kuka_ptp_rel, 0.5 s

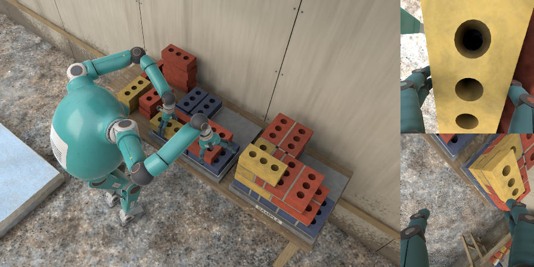R joints 101 134 -60 105 -79 97 -155, 308 -596 466, 26 -26 -93, 85 -39 35, 126, tips 0 -75 146, 12 74 147, -12 74 147. L joints 119 15 -95 88 -76 67 108, 361 -135 146, -8 -2 -100, 97 24 -8, 110, tips 0 65 145, 12 -63 147, -12 -62 147. Torso joints 436. Base. Camera -288 -1142 1704, 40 44 -80, 78 -63 4

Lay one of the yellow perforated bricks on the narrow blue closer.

R: PTP_REL {A1 -0.01, A2 -0.12, A3 0.17, A4 -0.04, A5 -0.02, A6 0.13, A7 0.09}
L: PTP_REL {A1 10.61, A2 -2.18, A3 -4.09, A4 7.07, A5 -7.98, A6 -0.17, A7 13.10}
L: GRIP(110.6)
